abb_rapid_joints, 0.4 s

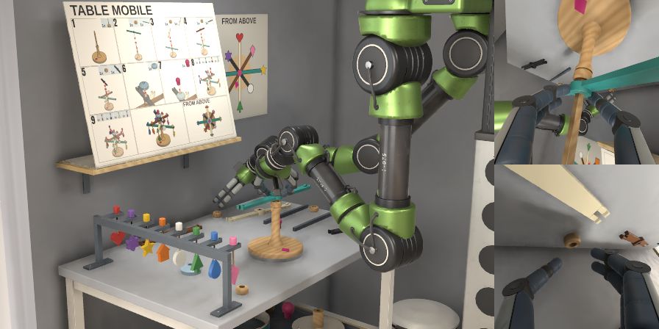R joints -5 35 57 -15 -46 -93, 817 -111 813, 49 52 -70, -56 80 20, 42, tips 0 -30 146, 12 29 146, -12 29 147. L joints -14 -9 136 -4 -75 -113, 483 52 937, 33 -63 -70, 82 56 -12, 32, tips 0 26 150, 12 -17 145, -12 -29 146. Torso joints 558. Base. Camera -534 1478 1405, 60 -77 -22, -79 -62 0
T_ROB_R: MoveAbsJ [-5.0,34.9,56.9,-14.9,-45.7,-93.1], vmax, fine, tool0;
T_ROB_R: g_MoveTo 41.7;
T_ROB_R: Set_thumb [0.0,-29.8,145.5];
T_ROB_R: Set_index [11.5,28.9,146.2];
T_ROB_R: Set_middle [-11.5,29.2,146.5];
T_ROB_L: MoveAbsJ [-14.3,-8.6,136.1,-4.4,-75.2,-112.7], vmax, fine, tool0;
T_ROB_L: g_MoveTo 32.5;
T_ROB_L: Set_thumb [0.0,26.3,149.8];
T_ROB_L: Set_index [11.5,-17.2,145.1];
T_ROB_L: Set_middle [-11.5,-29.4,146.4];
Set_torso [557.6];
Set_base [0.0,0.0,0.0];

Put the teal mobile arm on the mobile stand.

T_ROB_R: MoveAbsJ [-5.0,34.9,56.8,-15.0,-45.6,-93.1], vmax, fine, tool0;
T_ROB_R: g_MoveTo 41.9;
T_ROB_R: Set_thumb [0.0,-29.7,145.5];
T_ROB_R: Set_index [11.5,28.9,146.1];
T_ROB_R: Set_middle [-11.5,29.4,146.5];
T_ROB_L: MoveAbsJ [-14.4,-9.4,135.2,-4.6,-73.4,-112.4], vmax, fine, tool0;
T_ROB_L: g_MoveTo 17.7;
T_ROB_L: Set_thumb [0.0,23.6,149.3];
T_ROB_L: Set_index [10.5,-14.2,144.2];
T_ROB_L: Set_middle [-11.5,-29.5,146.4];
